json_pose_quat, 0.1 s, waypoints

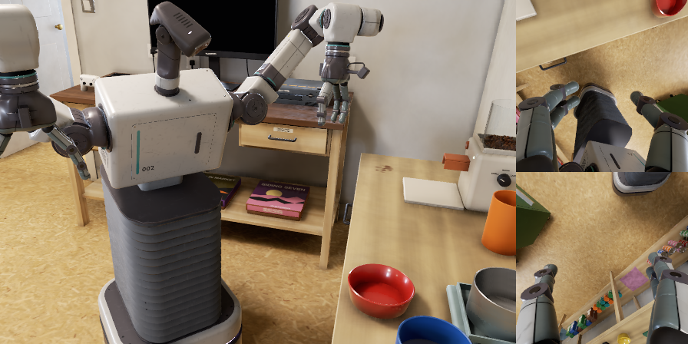R 544 -363 273, 0 0 -100, 0 100 0, 126, tips 0 -75 146, 12 74 147, -12 74 147. L 477 316 263, 13 -12 -98, 41 -90 16, 74, tips 0 51 146, 12 -41 147, -12 -41 147. Camera 1302 -374 594, -79 46 -42, 50 87 2
{"right": {"position": [0.544, -0.363, 0.273], "rotation": [0.001, -0.001, -1.000, 0.000], "gripper": 0.126, "thumb": [0.000, -0.075, 0.146], "index": [0.012, 0.074, 0.147], "middle": [-0.012, 0.074, 0.147]}, "left": {"position": [0.477, 0.316, 0.263], "rotation": [0.073, 0.973, 0.214, 0.052], "gripper": 0.074, "thumb": [0.000, 0.051, 0.146], "index": [0.012, -0.041, 0.147], "middle": [-0.012, -0.041, 0.147]}}

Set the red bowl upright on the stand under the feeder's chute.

{"right": {"position": [0.544, -0.363, 0.274], "rotation": [0.000, -0.001, -1.000, 0.000]}, "left": {"position": [0.539, 0.288, 0.224], "rotation": [0.106, 0.946, 0.295, 0.078], "gripper": 0.050, "thumb": [0.000, 0.039, 0.146], "index": [0.012, -0.026, 0.147], "middle": [-0.012, -0.025, 0.147]}}
